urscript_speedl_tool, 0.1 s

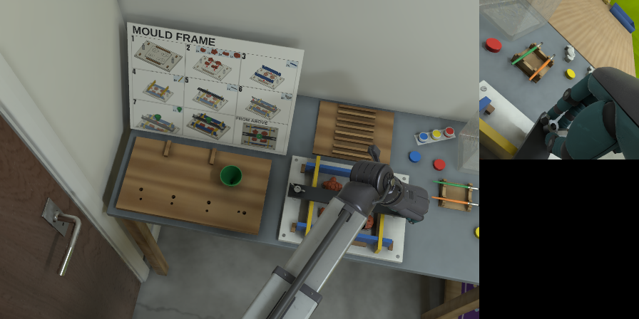R 377 1249 426, 2 100 0, 100 -2 -9, 11, tips 13 35 121, 24 61 122, 6 59 122, -8 29 64, -17 31 56. Base. Camera 1318, 0 92 40, 100 1 0

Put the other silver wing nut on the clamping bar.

speedl(in_tool([0.003, 0.025, -0.009, 0.00, 0.00, 0.00]), a=5)
rq_move(207)
set_thumb([0.003, -0.037, 0.001])
set_index([-0.001, 0.029, -0.001])
set_middle([0.000, 0.044, 0.000])
set_ring([0.001, 0.002, 0.025])
set_little([0.002, -0.006, 0.012])
set_base([0.000, 0.000, 0.00])
